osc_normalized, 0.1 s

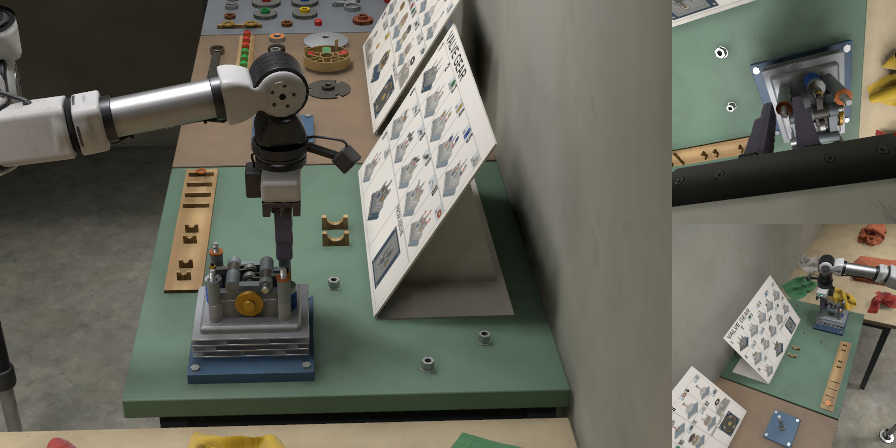R 695 -312 132, 0 0 -100, 0 -100 0, 21. Base. Camera 749 -1532 890, 1 86 -51, 100 -2 -1

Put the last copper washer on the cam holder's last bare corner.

[0.000, 0.000, 0.042, 0.000, 0.000, 0.000, 0.42, 0.000, 0.000, 0.000]
